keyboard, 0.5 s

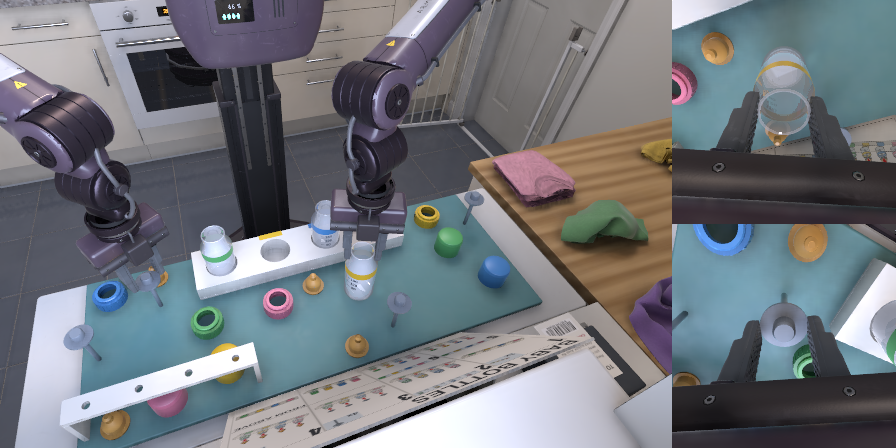R -301 562 393, 0 100 0, 64 0 77, 37. L 63 528 427, 1 100 0, 100 -1 -5, 40. Base. Camera 670, 2 73 68, 100 -3 0

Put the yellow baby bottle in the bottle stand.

L> a70 r42 w15 x9
